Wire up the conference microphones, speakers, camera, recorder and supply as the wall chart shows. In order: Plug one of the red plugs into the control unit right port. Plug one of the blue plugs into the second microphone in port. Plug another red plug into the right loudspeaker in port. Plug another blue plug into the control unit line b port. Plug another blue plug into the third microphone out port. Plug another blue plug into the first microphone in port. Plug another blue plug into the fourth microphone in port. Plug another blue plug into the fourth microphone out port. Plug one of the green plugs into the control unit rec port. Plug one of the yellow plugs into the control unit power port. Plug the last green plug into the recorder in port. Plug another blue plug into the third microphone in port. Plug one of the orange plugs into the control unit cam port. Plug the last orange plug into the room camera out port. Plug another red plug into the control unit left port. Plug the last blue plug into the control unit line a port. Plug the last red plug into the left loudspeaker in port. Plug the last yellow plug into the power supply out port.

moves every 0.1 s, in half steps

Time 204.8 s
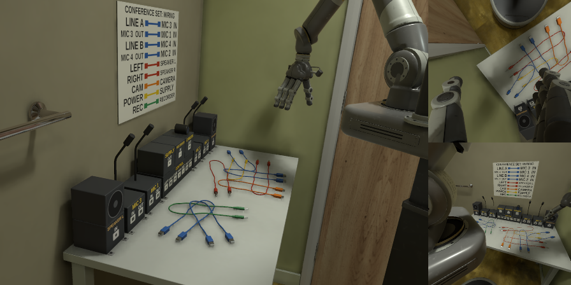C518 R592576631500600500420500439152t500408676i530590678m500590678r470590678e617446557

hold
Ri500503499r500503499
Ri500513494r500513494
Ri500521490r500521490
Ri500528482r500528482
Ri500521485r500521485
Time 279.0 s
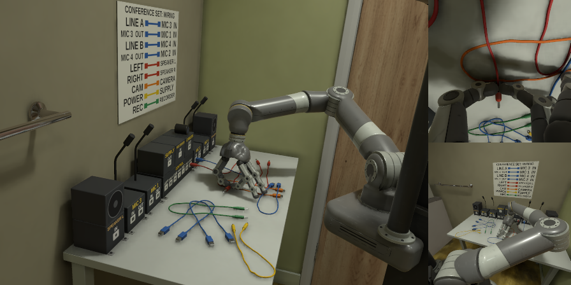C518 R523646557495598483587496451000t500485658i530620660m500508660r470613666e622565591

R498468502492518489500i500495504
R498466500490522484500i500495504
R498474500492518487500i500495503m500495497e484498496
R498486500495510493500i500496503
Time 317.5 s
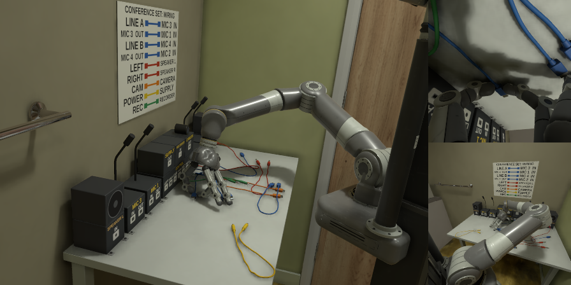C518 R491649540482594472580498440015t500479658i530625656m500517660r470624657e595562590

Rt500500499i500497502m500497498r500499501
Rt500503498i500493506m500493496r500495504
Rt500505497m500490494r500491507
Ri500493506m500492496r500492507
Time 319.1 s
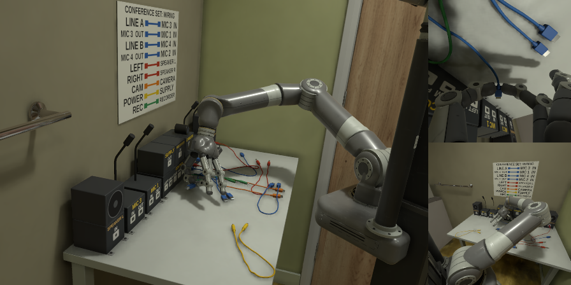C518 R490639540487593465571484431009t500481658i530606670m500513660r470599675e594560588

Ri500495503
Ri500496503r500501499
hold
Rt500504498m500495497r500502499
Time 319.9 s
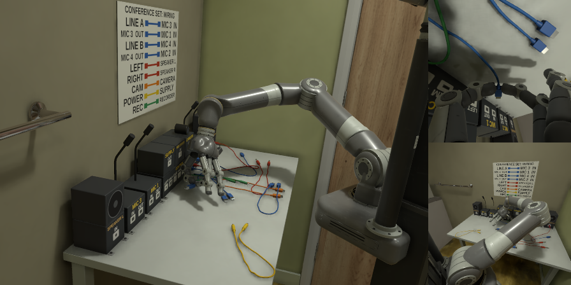C518 R490638538486593465569484430009t500481658i530598675m500513660r470598675e594559588

R502494460502510500500r500497501
R503492450502512500500t500508496m500489495e497488491
R502492446500514502500t500509495m500487493e497488491
R502494448500514502500t500510495m500485492e496482487
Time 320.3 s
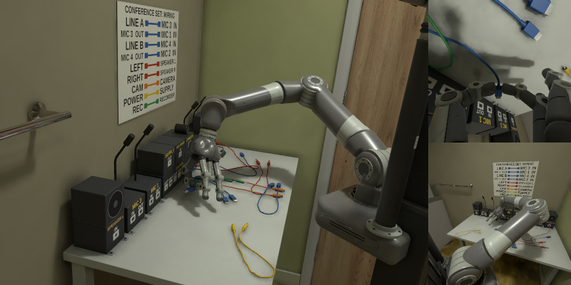C518 R490637528483593467562485423008t500482658i530595676m500513661r470595676e593556586

R502490446500514500500t500511494m500483490e492480485
R502490446500514500500t500513493m500481489
R504490448500514500500t500514492m500479487
R505486452502512500500i500499500
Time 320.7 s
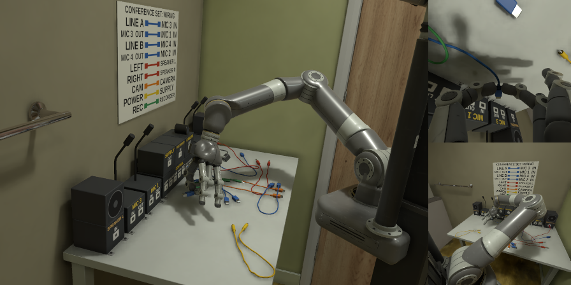C518 R491635516479593470553485417008t500482658i530595676m500513661r470595676e591551582

R506476456502512500500
R507468465502514500500
R508460471502514498500
R508454473503512496500
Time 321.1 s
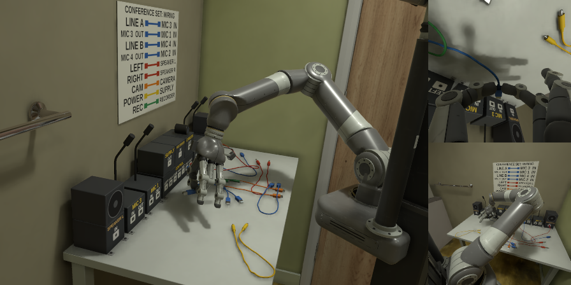C518 R492628508476594474544486411008t500482658i530594676m500513661r470595676e591543576

R510452475503512496500t500512492m500481488r500499501
R511452477503514496500t500509494i500498501m500487492r500498501
R509450477504514499500t500507496m500490495e508468473
R509452477505512497500i500499500e506470471
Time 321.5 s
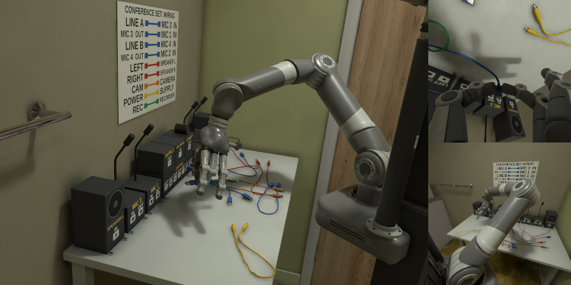C518 R494617503476595479534488407008t500482658i530593677m500513661r470594677e593535569

R509452477503512496500i500501500e507470469
R509452477503512496500r500501500e507470467
R510452475505512497500e507470467
R509452477505514497500
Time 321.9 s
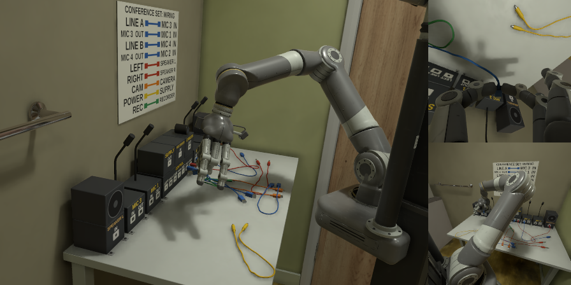C518 R496607497476596484525490404008t500482658i530594677m500513661r470594677e595528562

R509456479503512496500
R509460481503510496500t500508495m500488493
R504470484502508498500t500509494m500486492
R503482490t500511493m500484490
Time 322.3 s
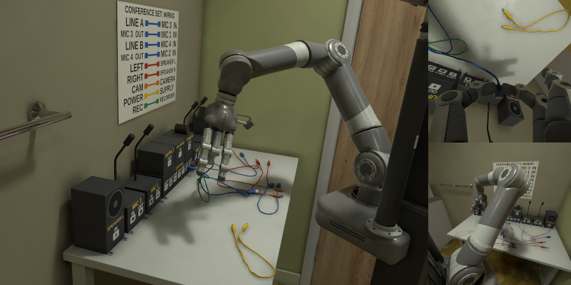C518 R498598493477597488517491402008t500482658i530594677m500513661r470594677e596523556

R502492498500502500500t500512492m500482489
R500496500t500513492m500480488
Rt500514491m500479487
R500500500
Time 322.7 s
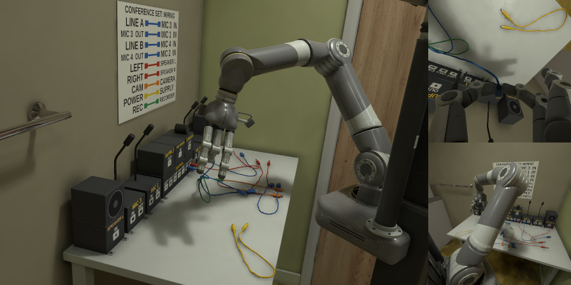C518 R498597493477597488516491402008t500482658i530594677m500513661r470594677e597523555

hold
hold
hold
R502496500500502498500
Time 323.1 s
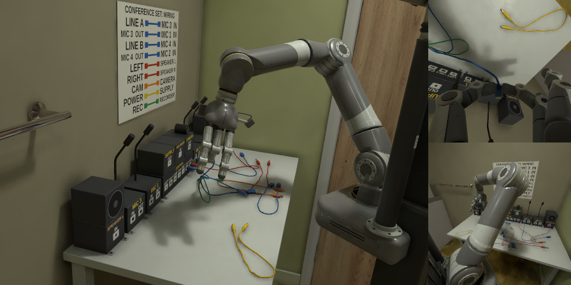C518 R498597493477597488516491402008t500482658i530594677m500513661r470594677e597523555

R502492498500504498500
R507484493502508498500
R512474490503514496500
R514462486501518496500
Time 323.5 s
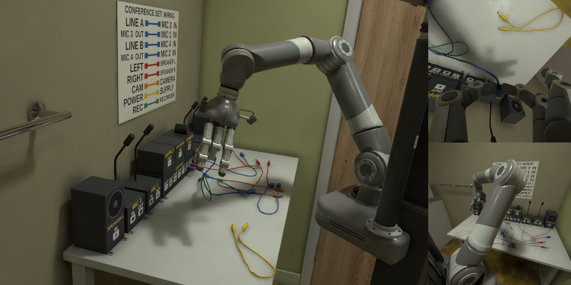C518 R500594492478597490509492401008t500482658i530594677m500513661r470594677e598520552

R516456486501522494500
R518452485503524494500
R519450483503524494500e512480463
R521450483501524494500
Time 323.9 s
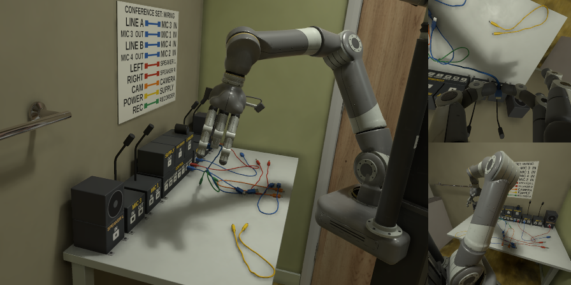C518 R503583488481598495491493401008t500482658i530594677m500513661r470594677e601515544

R518452485501526492500
R518452485501526492500
R519450483501524494500
R520450485501524494500
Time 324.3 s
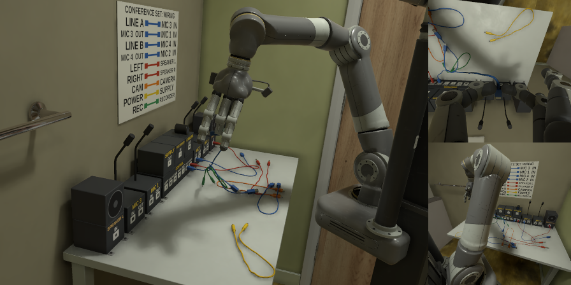C518 R508572485485599499472494404008t500482658i530594677m500513661r470594677e603512536

R519452483501524492500
R517456484501522492500
R516460488499520494500
R513470492499514496500
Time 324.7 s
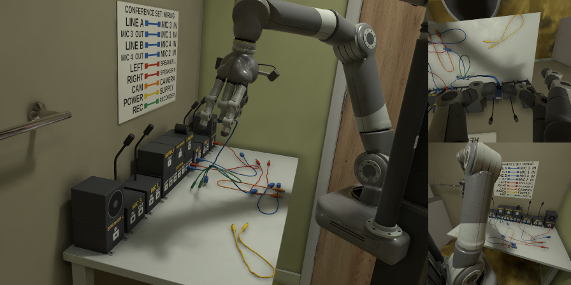C518 R512562482490599501455496411008t500482659i530594677m500513661r470594677e604510529

R507482493500508498500
R503492496500504498500
hold
hold
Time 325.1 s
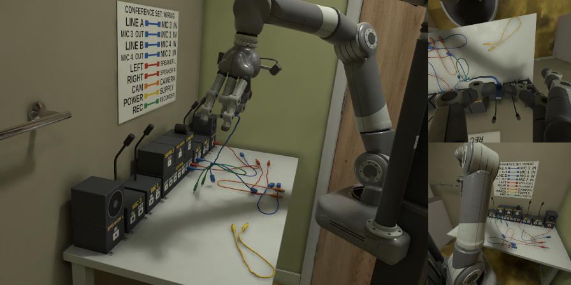C518 R513560481491600501452496412008t500482658i530594677m500513661r470594677e604510527

hold
hold
R502498500
hold
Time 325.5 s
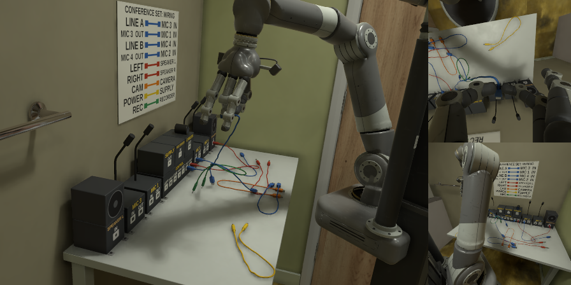C518 R513560481491600501452497412008t500482658i530594677m500513661r470594677e604510527

hold
hold
R500500500
hold
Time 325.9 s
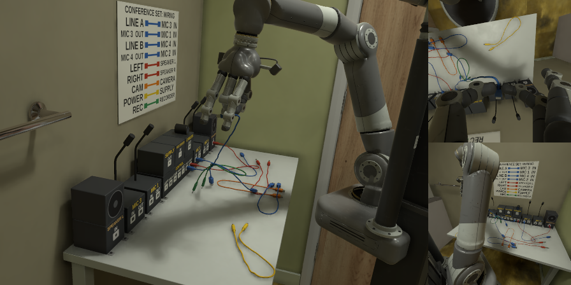C518 R513560481491600501452497412008t500482658i530594677m500513661r470594677e604509527

hold
hold
hold
hold
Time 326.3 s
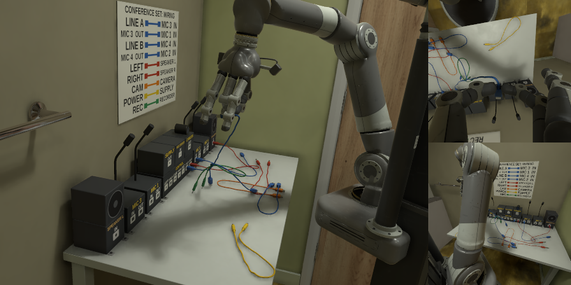C518 R513560481491600501452497412008t500482658i530594677m500513661r470594677e604510527

hold
hold
hold
hold
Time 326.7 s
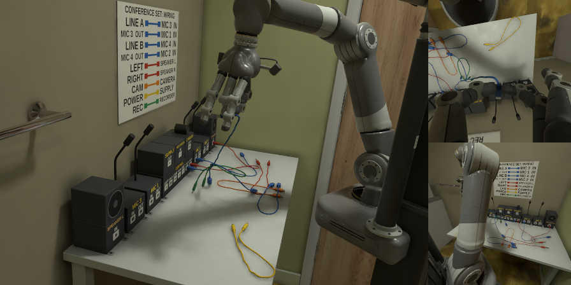C518 R513560481491600501452497412008t500482658i530594677m500513661r470594677e604510527

hold
hold
hold
R498500498500502500500
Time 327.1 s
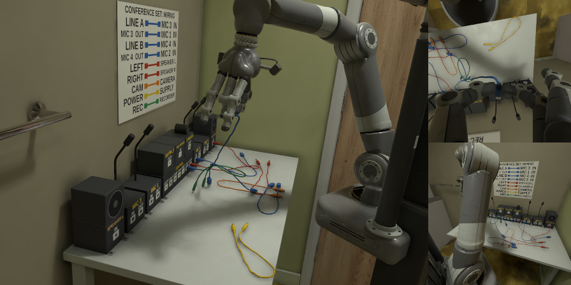C518 R513560481491600501452497412008t500482658i530594677m500513661r470594677e604510527

R497500493
R496502485
R494504475500502500500
R489506464500504500500
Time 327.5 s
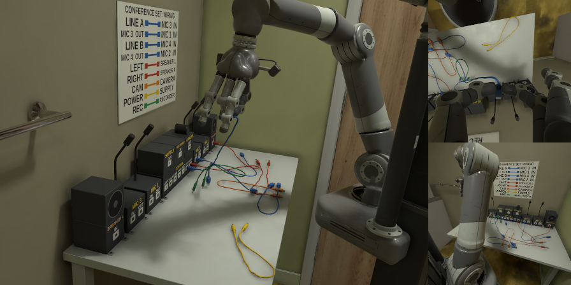C518 R512560478491600501451497413008t500482658i530594677m500513661r470594677e601510527

R484506457500504500500
R482508455500504500500
R484508455500504502500t500514490m500480488
R484508455500504502500e462516486
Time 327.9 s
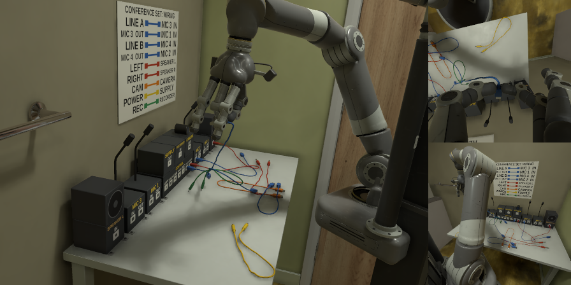C518 R508562468491600502448497415008t500482658i530594677m500513661r470594677e593513523

R485506453500506500500
R483508453500506500500
R483508453500504502500
R484506455500504502500
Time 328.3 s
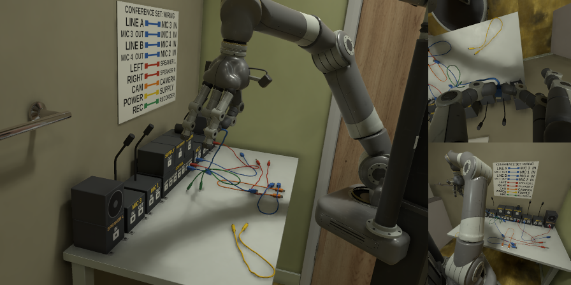C518 R504564458491600503444497417008t500482658i530594677m500513661r470594677e584517518

R484508455498504500500
R485508453498504500500
R484508455500504500500
R486506457500504502500
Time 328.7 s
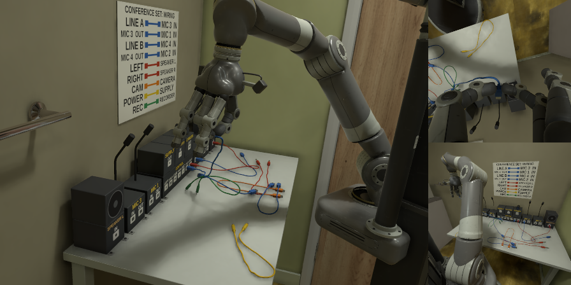C518 R500566448492600502442497419008t500482658i530594677m500513661r470594677e577521511

R487506464500504502500
R489504476
R492502483t500511493i500499500m500484491r500499500
Rt500507495i500498501m500490494r500498501
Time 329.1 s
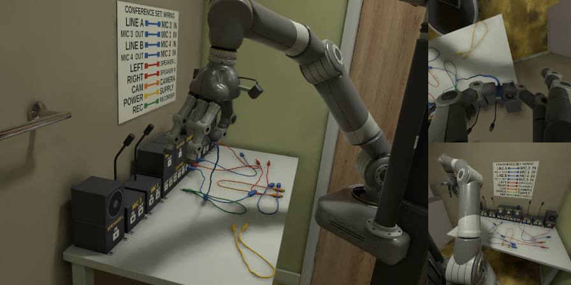C518 R498567441491600503440497420008t500482658i530594677m500513661r470594677e573524505

R500500498i500499500m500490495r500499500
hold
Rt500507496i500501499r500501499
hold
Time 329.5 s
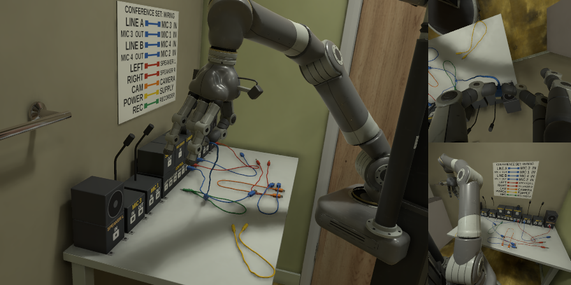C518 R498567441491600503440497420008t500482658i530593677m500513662r470593677e573524505

hold
hold
hold
hold
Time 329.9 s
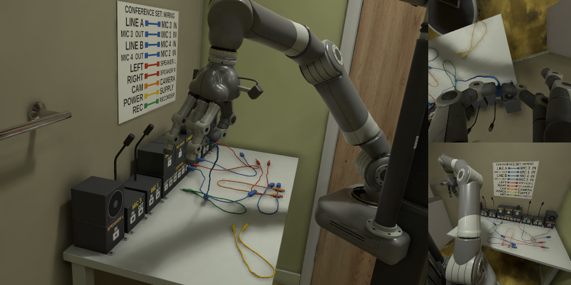C518 R498567441491600502440497420008t500482658i530594676m500513662r470594676e573524505

hold
R500498500
R500494498
R501488494
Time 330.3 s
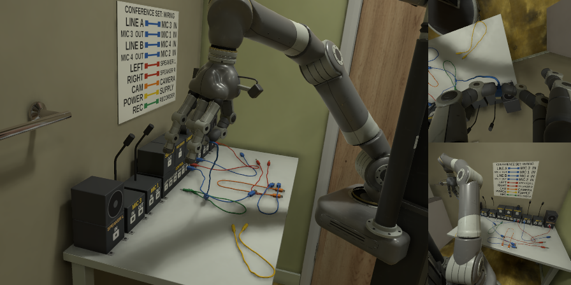C518 R498566441491600502440497420008t500482658i530594676m500513662r470594676e573524505

R501482490502498502500
R502472486502496502500
R503464482502494502500
R499466478503492505500
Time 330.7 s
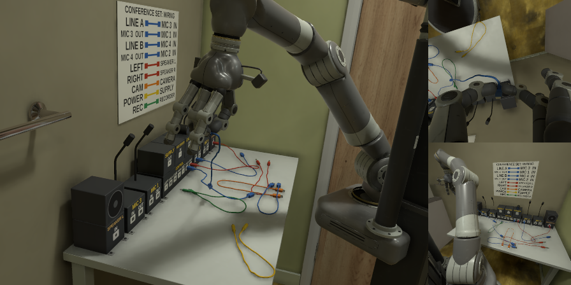C518 R498560437489599503443496418008t500482658i530594676m500513662r470594676e573524500

R497476479503492505500
R494494483503492505500
R492514489503490507500m500489493
R489540492501490506500t500508495i500501500m500487492e491504523
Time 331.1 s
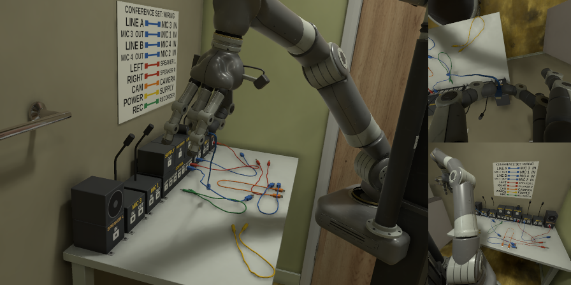C518 R496561434485599505450496414008t500482658i530594676m500513661r470594676e573525496

R486558496501490506500t500510494m500485490e486506536
R480574499501490506500t500511493m500483489
R482580499499490506500t500512493m500481488
R482584501499490506500t500513492m500479486
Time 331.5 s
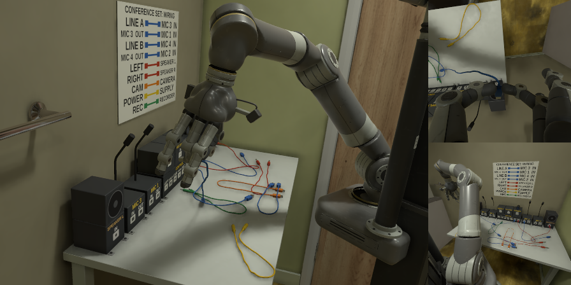C518 R492578433480598504457495410008t500482658i530595676m500513661r470594676e570527503

R481584503499492506500
R481582505499492506500e481516536
R480580511499490506500e478518537
R481578519499490506500e482518538
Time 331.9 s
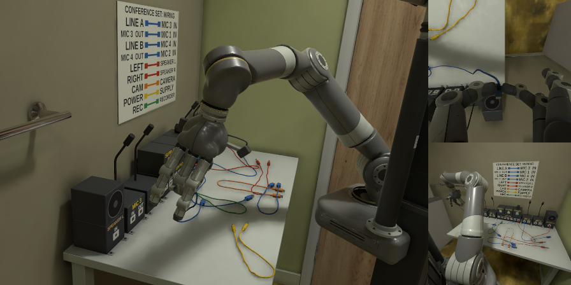C518 R487596435476597503463494407008t500482658i530595676m500513661r470594676e565530510

R480576527501492508500e486516538
R479574533501492508500
R478572537499494506500
R478572541499494506500
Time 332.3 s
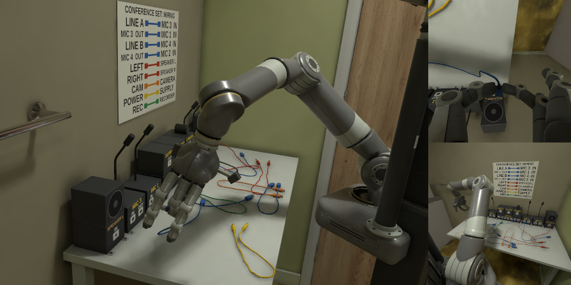C518 R482613443470595502468492405008t500482658i530595676m500513661r470594676e562534518

R479570545499494508500
R480564550499494508500e493520547
R480558556499496506500
R478550565497498504500t500512493i500499500m500481488
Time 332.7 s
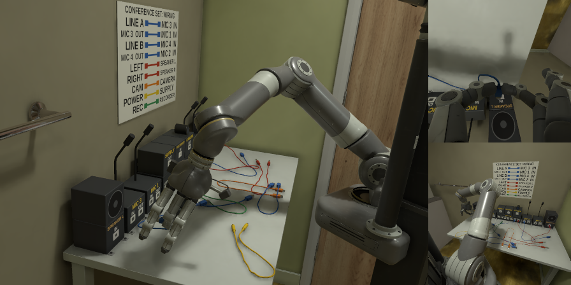C518 R477627454466594500473490404008t500482658i530595676m500513661r470594676e561538528

R479540572t500508495i500498501m500486492r500499501
R480532580498502502500t500506496m500490494
R477526586496502501500e512514558
R477522584498504500500e508516552
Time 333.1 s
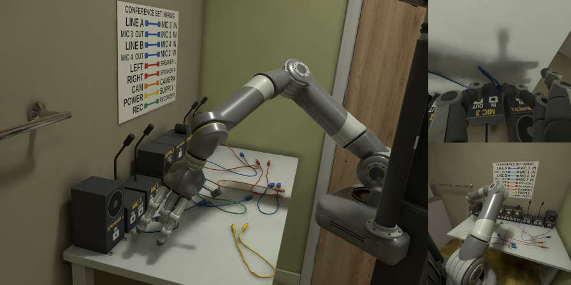C518 R473634473465593498472487405008t500482658i530593677m500513661r470593677e563541540

R474522577502506498500i500501500r500501500e503514535
R473522561507506497500e494512513
R473522548509506497500e488514498
R477520531510504498500
